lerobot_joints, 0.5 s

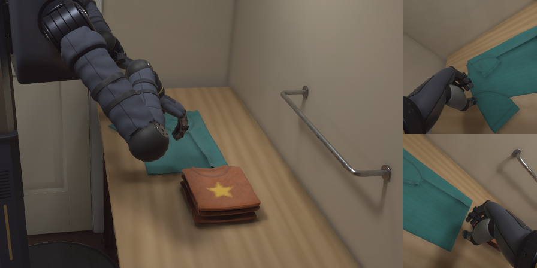R joints 30 47 -66 140 13 -99 83, 362 -158 129, -6 1 -100, 98 -17 -6, 22, tips 15 28 125, 21 65 125, 4 65 125, -13 66 122, -28 68 109. L joints 55 51 -97 142 11 -93 100, 359 157 127, 3 0 -100, -99 -11 -3, 22, tips 15 -28 125, 21 -65 125, 4 -65 126, -12 -66 122, -28 -68 109. Torso joints 760. Camera -159 -1481 864, 38 80 -46, 92 -39 7
{"right_j1.pos": 30.1, "right_j2.pos": 47.2, "right_j3.pos": -65.8, "right_j4.pos": 139.8, "right_j5.pos": 13.1, "right_j6.pos": -99.4, "right_j7.pos": 82.6, "right_grip.pos": 22, "right_thumb_x.pos": 15.2, "right_thumb_y.pos": 28.5, "right_thumb_z.pos": 124.5, "right_index_x.pos": 20.9, "right_index_y.pos": 64.9, "right_index_z.pos": 125.3, "right_middle_x.pos": 3.7, "right_middle_y.pos": 65.1, "right_middle_z.pos": 124.8, "right_ring_x.pos": -12.5, "right_ring_y.pos": 65.5, "right_ring_z.pos": 122.0, "right_little_x.pos": -27.8, "right_little_y.pos": 67.9, "right_little_z.pos": 109.2, "left_j1.pos": 54.6, "left_j2.pos": 51.2, "left_j3.pos": -97.0, "left_j4.pos": 141.7, "left_j5.pos": 10.9, "left_j6.pos": -93.2, "left_j7.pos": 99.6, "left_grip.pos": 23, "left_thumb_x.pos": 15.1, "left_thumb_y.pos": -28.4, "left_thumb_z.pos": 124.5, "left_index_x.pos": 20.7, "left_index_y.pos": -65.1, "left_index_z.pos": 125.1, "left_middle_x.pos": 4.0, "left_middle_y.pos": -65.0, "left_middle_z.pos": 125.8, "left_ring_x.pos": -12.3, "left_ring_y.pos": -65.9, "left_ring_z.pos": 122.0, "left_little_x.pos": -27.7, "left_little_y.pos": -67.8, "left_little_z.pos": 109.2, "t1.pos": 759.7}

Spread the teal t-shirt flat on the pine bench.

{"right_j1.pos": 24.7, "right_j2.pos": 48.2, "right_j3.pos": -72.7, "right_j4.pos": 138.9, "right_j5.pos": 1.2, "right_j6.pos": -95.5, "right_j7.pos": 86.7, "right_grip.pos": 23, "right_thumb_x.pos": 15.3, "right_thumb_y.pos": 28.1, "right_thumb_z.pos": 124.6, "right_index_x.pos": 20.8, "right_index_y.pos": 65.1, "right_index_z.pos": 125.4, "right_middle_x.pos": 3.7, "right_middle_y.pos": 65.3, "right_middle_z.pos": 124.9, "right_ring_x.pos": -12.6, "right_ring_y.pos": 65.5, "right_ring_z.pos": 122.0, "right_little_x.pos": -27.7, "right_little_y.pos": 67.7, "right_little_z.pos": 109.2, "left_j1.pos": 47.1, "left_j2.pos": 51.9, "left_j3.pos": -103.3, "left_j4.pos": 142.2, "left_j5.pos": -1.4, "left_j6.pos": -93.2, "left_j7.pos": 103.0, "left_grip.pos": 22, "left_thumb_x.pos": 15.2, "left_thumb_y.pos": -28.7, "left_thumb_z.pos": 123.9, "left_index_x.pos": 20.7, "left_index_y.pos": -65.3, "left_index_z.pos": 125.1, "left_middle_x.pos": 4.1, "left_middle_y.pos": -64.9, "left_middle_z.pos": 125.8, "left_ring_x.pos": -12.4, "left_ring_y.pos": -65.8, "left_ring_z.pos": 122.0, "left_little_x.pos": -27.6, "left_little_y.pos": -67.7, "left_little_z.pos": 109.2, "t1.pos": 759.6}
